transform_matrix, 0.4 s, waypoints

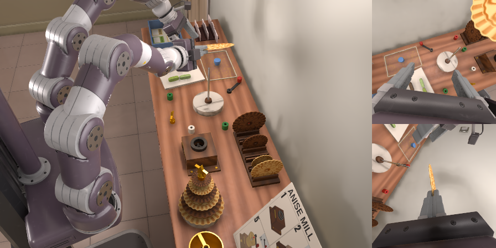R 543 163 349, 84 43 -35, 12 47 88, 4. L 590 357 241, 46 -36 -81, -69 -72 -8, 94. Base. Camera 96 -701 1035, 27 63 -73, 90 -43 -3
right matrix: -0.536 0.124 0.835 0.543 0.774 0.466 0.428 0.163 -0.336 0.876 -0.346 0.349; gripper: 0.004
left matrix: 0.552 -0.693 0.464 0.590 -0.600 -0.717 -0.355 0.357 0.579 -0.082 -0.811 0.241; gripper: 0.094
base: 0.000 0.000 0.000

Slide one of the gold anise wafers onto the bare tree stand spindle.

right matrix: -0.525 0.045 0.850 0.552 0.840 0.187 0.509 0.192 -0.136 0.981 -0.136 0.306; gripper: 0.007
left matrix: 0.552 -0.693 0.464 0.590 -0.601 -0.716 -0.355 0.357 0.578 -0.082 -0.812 0.241
